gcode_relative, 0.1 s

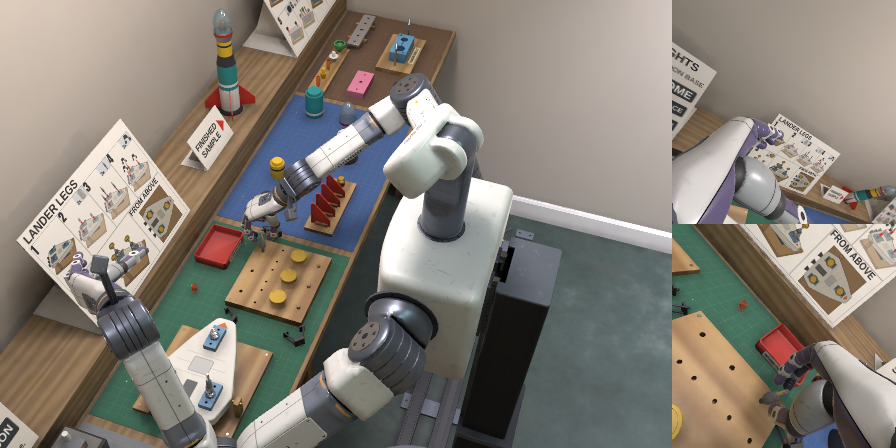R 538 -293 900, 0 0 -100, 96 29 0, 22, tips 15 28 124, 24 65 125, 7 66 125, -10 40 66, -21 39 59. L 565 223 1358, 21 -94 -26, -93 -27 26, 96, tips 15 12 123, 21 -106 124, 4 -106 125, -13 -107 122, -28 -104 102. Camera -85 924 2364, 23 -65 -72, -94 -34 1

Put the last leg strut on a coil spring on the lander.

T1 G91 G1 X0.4 Y-0.2 Z-3.7 A0.0 B0.0 C0.0 S22.9
